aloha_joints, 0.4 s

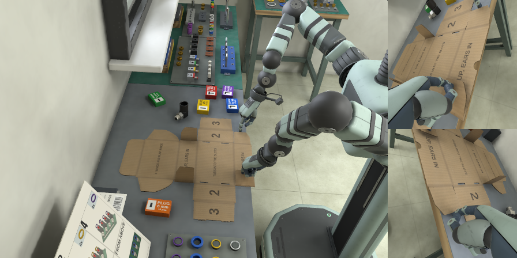R joints 124 47 40 131 43 14 -45, 390 -196 24, -23 -12 -97, 86 44 -26, 0, tips 27 65 79, 22 91 102, 5 34 54, -8 32 50. L joints 129 18 34 129 26 16 -23, 395 97 30, -20 9 -98, -86 46 22, 0, tips 27 -66 79, 23 -89 103, 4 -34 54, -8 -32 50. Torso joints 654. Base. Camera 585 909 936, 2 -76 -66, -100 -6 3
[2.251, 0.306, 0.586, 2.258, 0.459, 0.271, -0.396, 0.00, 0.027, -0.066, 0.079, 0.023, -0.089, 0.103, 0.004, -0.034, 0.054, -0.008, -0.032, 0.050, 2.156, 0.829, 0.700, 2.280, 0.746, 0.242, -0.784, 0.00, 0.027, 0.065, 0.079, 0.022, 0.091, 0.102, 0.005, 0.034, 0.054, -0.008, 0.032, 0.050, 0.654, 0.000, 0.000, 0.000]

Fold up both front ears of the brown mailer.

[2.232, 0.284, 0.582, 2.235, 0.470, 0.233, -0.395, 0.00, 0.027, -0.065, 0.079, 0.025, -0.087, 0.104, 0.004, -0.034, 0.054, -0.008, -0.031, 0.050, 2.219, 0.800, 0.731, 2.299, 0.779, 0.179, -0.721, 0.00, 0.027, 0.065, 0.079, 0.028, 0.095, 0.101, 0.005, 0.034, 0.054, -0.008, 0.032, 0.049, 0.653, 0.000, 0.000, 0.000]
